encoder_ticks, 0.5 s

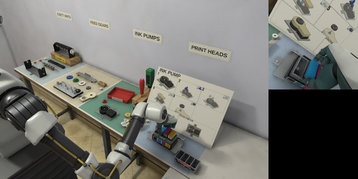R joints 14 46 106 43 -76 12, 498 -427 75, 1 1 -100, 100 0 1, 26, tips 16 19 124, 14 75 124, 6 45 63, -10 43 56, -22 42 51. Torso joints 343. Base. Camera -151 -775 803, 64 53 -55, 63 -78 -2
2207,2574,3253,2536,1188,2183,26,16,19,124,14,75,124,6,45,63,-10,43,56,-22,42,51,343,0,0,2048

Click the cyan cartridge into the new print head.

2205,2579,3258,2539,1185,2189,10,20,62,107,22,31,106,6,45,63,-10,43,56,-21,42,51,343,0,0,2048
